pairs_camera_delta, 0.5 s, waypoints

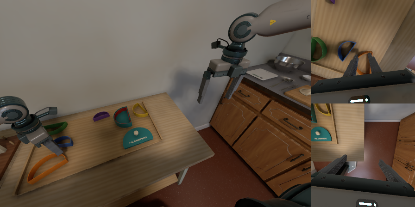R 257 -25 507, 0 75 66, 97 -15 17, 128. L -459 213 540, 0 75 66, 80 39 -45, 39. Base. Camera 597, 0 -75 -66

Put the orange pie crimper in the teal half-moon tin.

R: position x=+0 y=+0 z=+0 rotation rx=+0.1 ry=+0.0 rz=+0.0 | L: position x=-43 y=+34 z=-31 rotation rx=-0.7 ry=+7.8 rz=+7.0 | base forward=+0 left=+0 turn_left=+0.0
